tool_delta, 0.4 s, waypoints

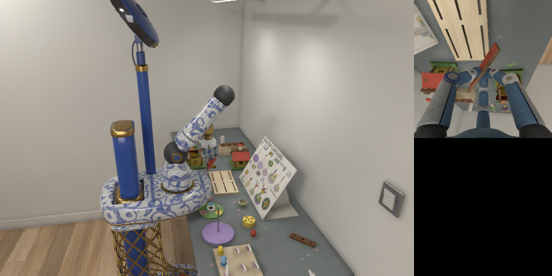R 16 807 1622, 10 97 23, -88 -2 48, 2, tips 0 -12 147, 6 5 146, -6 5 146. Base. Camera 953, 0 39 92, 100 1 0

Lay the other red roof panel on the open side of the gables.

R484531499498501448498t500512494i488491491m512492492 B500500500
